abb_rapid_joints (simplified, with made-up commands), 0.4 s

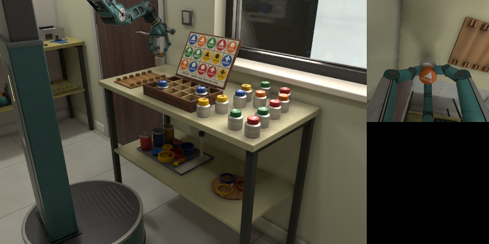R joints -32 40 57 -27 -66 -136, 585 259 84, 0 0 -100, -99 14 0, 32, tips 0 -23 152, 21 12 152, -22 13 152. Torso joints 685. Base. Camera -319 -1275 498, 51 75 -42, 82 -57 -1
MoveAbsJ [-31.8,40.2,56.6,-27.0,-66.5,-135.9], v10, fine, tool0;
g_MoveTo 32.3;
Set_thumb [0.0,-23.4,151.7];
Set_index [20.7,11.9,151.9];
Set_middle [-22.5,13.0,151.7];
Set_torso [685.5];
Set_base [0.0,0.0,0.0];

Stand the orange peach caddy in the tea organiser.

MoveAbsJ [-27.2,26.5,85.0,-25.5,-79.9,-141.7], v300, fine, tool0;
g_MoveTo 16.8;
Set_thumb [0.0,-14.4,148.7];
Set_index [7.6,4.9,145.9];
Set_middle [-9.5,5.0,145.7];
